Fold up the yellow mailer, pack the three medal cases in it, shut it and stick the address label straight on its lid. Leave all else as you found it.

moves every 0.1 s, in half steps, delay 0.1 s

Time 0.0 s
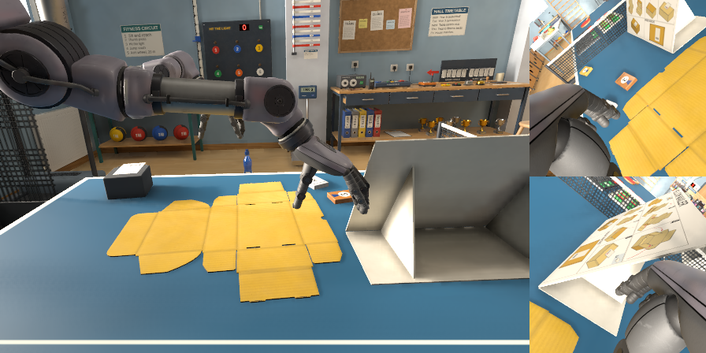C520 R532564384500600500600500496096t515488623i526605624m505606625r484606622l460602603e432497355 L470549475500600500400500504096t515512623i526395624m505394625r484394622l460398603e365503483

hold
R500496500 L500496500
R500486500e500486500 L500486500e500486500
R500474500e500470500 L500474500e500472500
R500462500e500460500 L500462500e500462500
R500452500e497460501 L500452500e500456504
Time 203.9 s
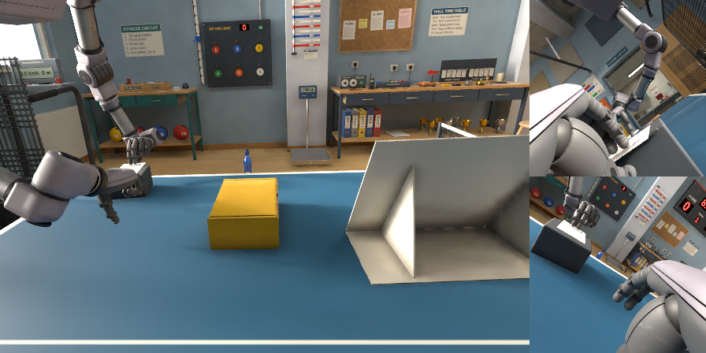C520 R415579424505593537521463590080t515499624i525594626m505594625r489540566l473538559e337520395 L386580512507562422494579561018t515473624i522441625m505438625r489460566l473462560e355503542

Lt500496500i500505500m500505500
Lt500496500i500503500m500505500
L500500500t500496500i500499500m500500499
L500500500t500496500i500499499m500500499
L500492500t500496500
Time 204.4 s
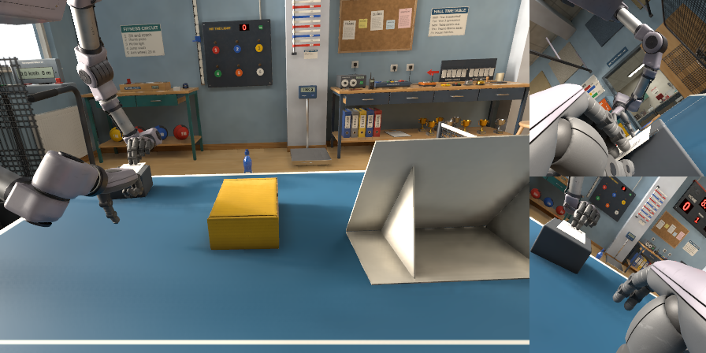C520 R415579424505593537521463590080t515499624i525594626m505594625r489540566l473538559e337520395 L386580512507561421494579561009t515467624i521443626m505443626r489460566l473462560e354503542

L499484502t500496500m500499501
L500474500t499496500i500499500
L499470497t499496500
L500462496t500496500
L501452494t500499499m500502499
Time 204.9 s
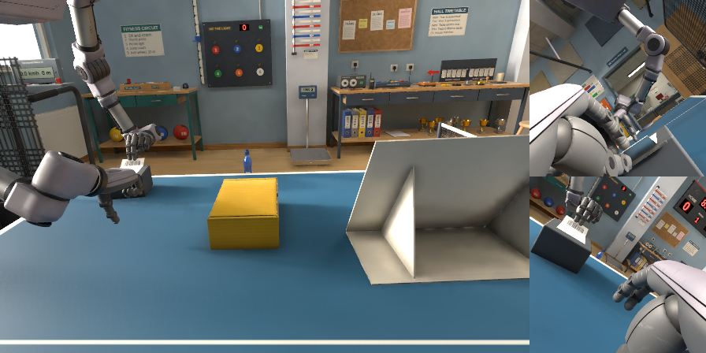C520 R415579424505593537521463590080t515499624i525594626m505594625r489540566l473538559e337520395 L386575512507562422494579562004t515461624i521442625m505442626r489460566l473462560e350498546

L501442494t501495498i500503499m500505498r500500498l500500499
L500432496t500498500i500502500m500504500r500500499
L498422503t500504501i500503501m500504501r500500501
L498420511i500503501m500504501r500500501
L499448509i500505500
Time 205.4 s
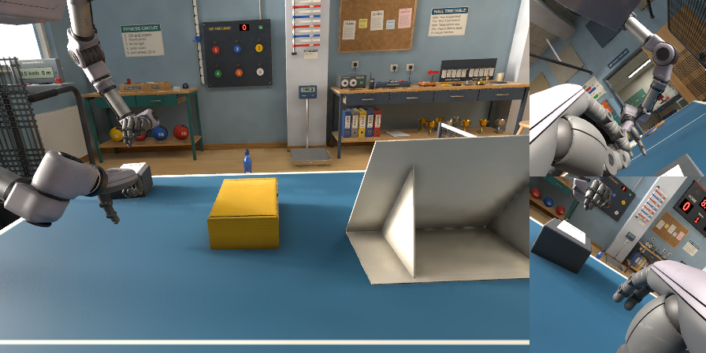C520 R415579424505593537521463590080t515499624i525594626m505594625r489540566l473538559e337520395 L386559511507562422494578562000t515458624i521444625m505446625r489460566l473462559e343484556

Lt500497499i500502499m500501499
Lt501491498i500503498m500502498r500500498l500500499
L501500498t501487496i500503498m500504497r500500497l500500497
Lt501492498i500502499m500502499r500500497
Lt500498500i500501500m500501500r500500497l500500498
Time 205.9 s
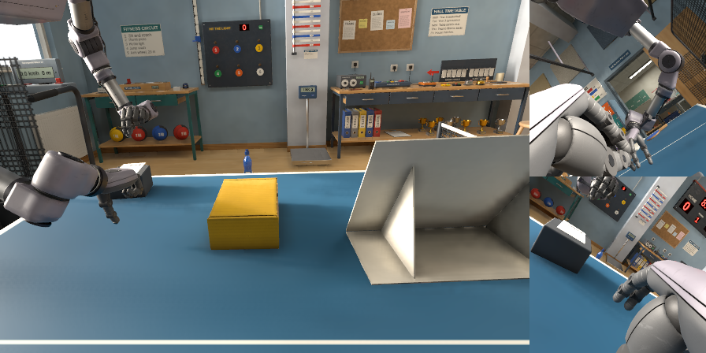C520 R415579424505593537521463590080t515499624i525594626m505594625r489540566l473538559e337520395 L386552512507562422494579561000t515457623i521447625m505450624r489460564l473462558e342477561

L499504506i500501500m500499500l500500498
L497514531t500505501i500495501m500494501r500500499l500500499
L494522560t500517501i501486501m500484501r500500503l500500502
L495528574t500525500i502483500m500479500r500500504l500500504
L494528571t500521500i502482500m500480500r500500504l500500504
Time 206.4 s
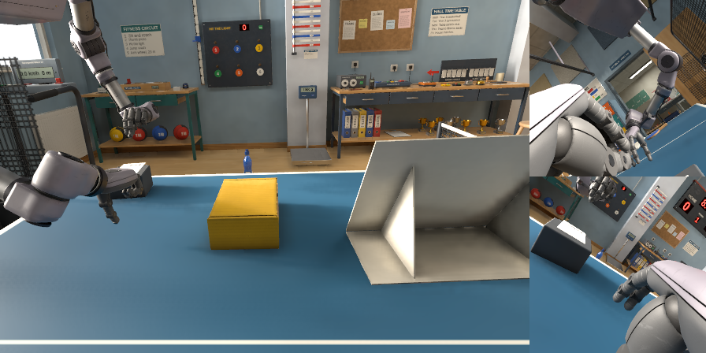C520 R415579424505593537521463590080t515499624i525594626m505594625r489540566l473538559e337520395 L385554519508562422494579561007t515463625i522440626m505442626r489460562l473462556e344479561

L496518542i501489499
L499506513
hold
Li500499500
hold
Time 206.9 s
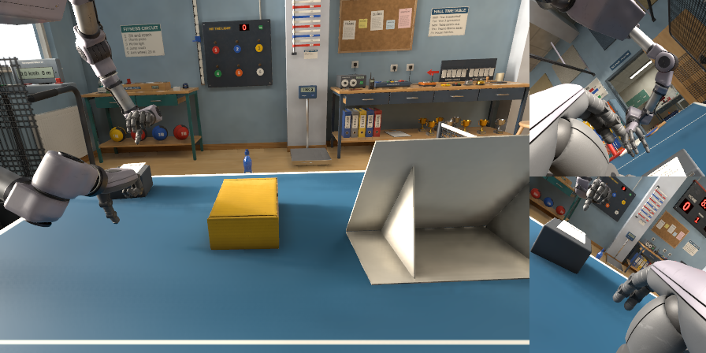C520 R415579424505593537521463590080t515499624i525594626m505594625r489540566l473538559e337520395 L384558528508561421494579561046t515484625i523423625m505422626r489460566l473462560e348483560

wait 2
L499534497t500497500i500503500m500503500
L501566491t500495499i500502500m500503499r500500499l500500499
L501576482t500498500i500501500m500501500r500500499l500501500
L503570480t500498500m500501500
L503556476t500501500i500501500r500500501
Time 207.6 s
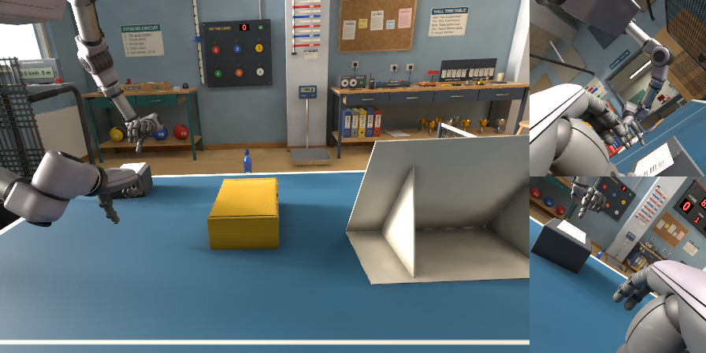C520 R415579424505593537521463590080t515499624i525594626m505594625r489540566l473538559e337520395 L384569527508561421494579561041t515480624i523424625m505425625r489460566l473462559e353494552

L502540473r500500501
L501522482l500499500
L501508494
hold
hold
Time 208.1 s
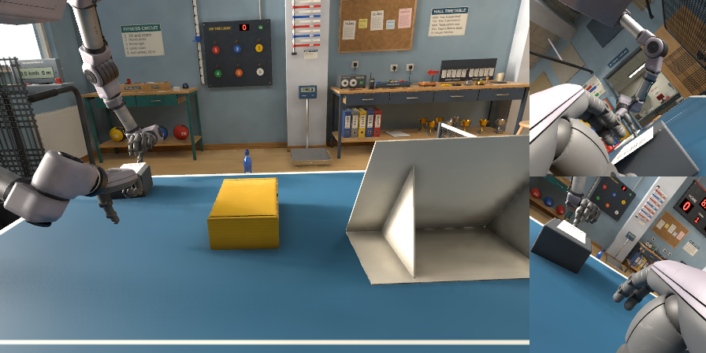C520 R415579424505593537521463590080t515499624i525594626m505594625r489540566l473538559e337520395 L385578522507561421494579561041t515481624i523425625m505425625r489460566l473462560e358502545

L500504484t500498500i500501500m500502500
L502510471t500495500i500504500m500505500
L502510466i500504500m500505500
L504506467t500496500i500504500m500505500
L504502470t500496500i500504500m500505500
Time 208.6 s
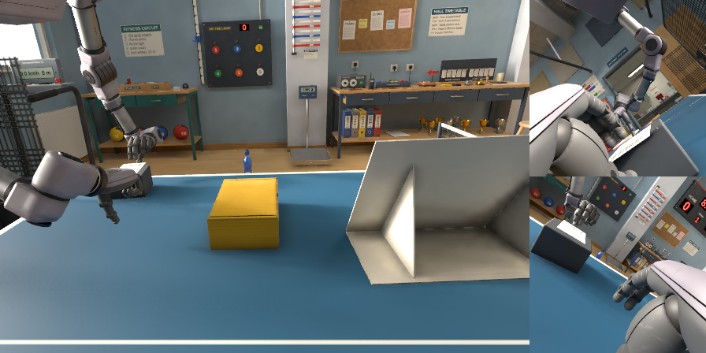C520 R415579424505593537521463590080t515499624i525594626m505594625r489540566l473538559e337520395 L385580517507562422494579561034t515478624i523428625m505429625r489460566l473462560e357503543

L502500473t500496500i500504500m500505500
L500500484t500496500i500504500m500505500
Lt500496500i500504500m500505500
Lt500496500i500504500m500505500
Lt500496500i500505500m500505500
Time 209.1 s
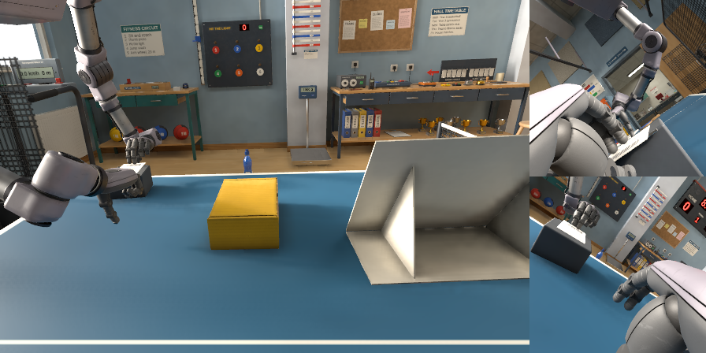C520 R415579424505593537521463590080t515499624i525594626m505594625r489540566l473538559e337520395 L386580512507562422494579561021t515472624i522435625m505437625r489460566l473462560e354503542

Lt500496500i500505500m500505500
Lt500495500i500505500m500505500
Lt500495500i500505500m500501500
Lt500495500i500505500m500500499
Lt500495500i500505500
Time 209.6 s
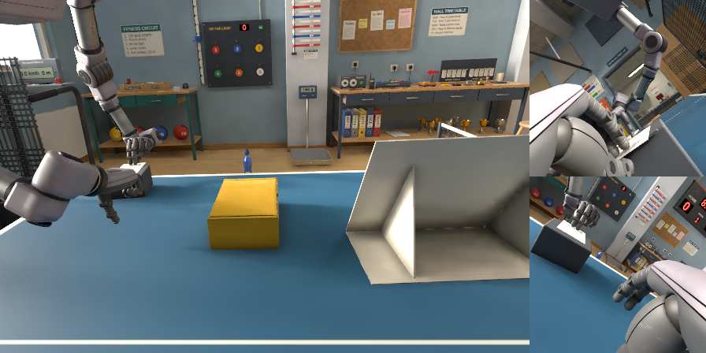C520 R415579425505593537521463590080t515499624i525594626m505594625r489540566l473538559e337520395 L386580512507561421494579561008t515465624i521442625m505442626r489460566l473462560e354503542

Lt500495500i500500499
Lt500494499i500500499
Lt501494498i500506498m500502499r500500499
Lt501492497i499509498m500505498r500500497l500500498
hold
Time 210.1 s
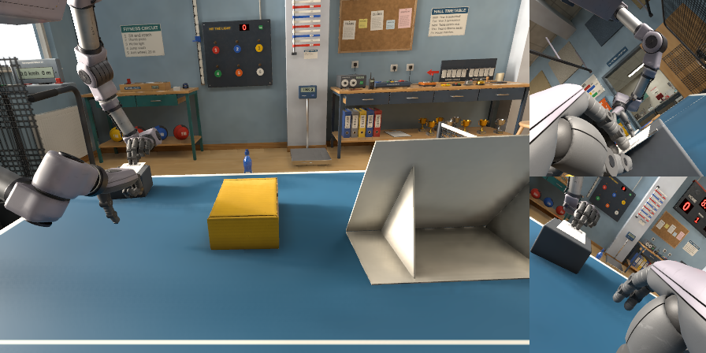C520 R415579425505593537521463590080t515499624i525594626m505594625r489540566l473538559e337520395 L386580512507562422494579561004t515461625i521442625m505441625r489460566l473462560e354503542

Lt501494498i499507498r500500497l500500497
L501500498r500500497
L501498498t501494498r500499498l500500498
Lt501492498r500499498l500499498
L501498498t501492497i499507497r500499498
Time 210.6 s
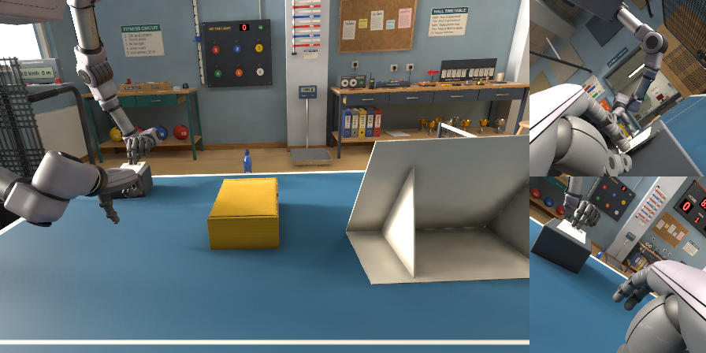C520 R415579425505593537521463590080t515499624i525594626m505594625r489540566l473538559e337520395 L386579512507561421494579561002t515461624i521444626m505443625r489460561l473462556e354502542

L500496500t501491497i499508497m500504498r500499498l500499498
L500496500t501491497m500504498r500499498l500499498
L500496500t501491497i499509497m500505498r500499498l500499498
L500496500t501490496r500499498l500499498
L499496502i499510496r500499498
